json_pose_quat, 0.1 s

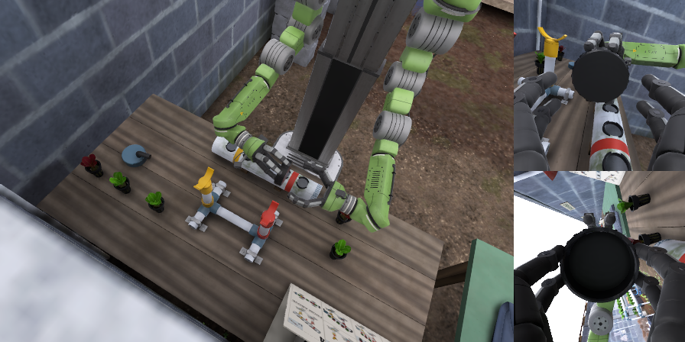R 551 -20 1000, 23 97 -6, -26 0 -97, 74, tips 18 -45 146, 18 45 146, -18 46 146, -18 -46 146. L 552 46 999, 0 -100 0, -97 0 26, 98, tips 18 57 147, 18 -57 147, -18 -57 147, -18 57 147. Base. Camera 1032 66 1825, -46 -16 -87, -46 88 8
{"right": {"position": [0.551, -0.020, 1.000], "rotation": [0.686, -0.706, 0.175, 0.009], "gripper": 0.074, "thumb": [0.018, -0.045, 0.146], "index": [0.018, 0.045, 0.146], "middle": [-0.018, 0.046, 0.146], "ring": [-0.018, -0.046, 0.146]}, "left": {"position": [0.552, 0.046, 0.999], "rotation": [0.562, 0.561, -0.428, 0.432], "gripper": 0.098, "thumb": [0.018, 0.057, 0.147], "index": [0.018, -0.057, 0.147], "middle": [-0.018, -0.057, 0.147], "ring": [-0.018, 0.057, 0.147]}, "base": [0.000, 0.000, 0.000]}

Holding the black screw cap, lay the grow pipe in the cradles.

{"right": {"gripper": 0.059, "thumb": [0.018, -0.020, 0.142], "index": [0.020, 0.005, 0.137], "middle": [-0.016, 0.006, 0.137], "ring": [-0.016, -0.005, 0.137]}, "left": {"position": [0.551, 0.038, 0.999], "rotation": [0.561, 0.562, -0.432, 0.427], "thumb": [0.018, 0.056, 0.147]}}
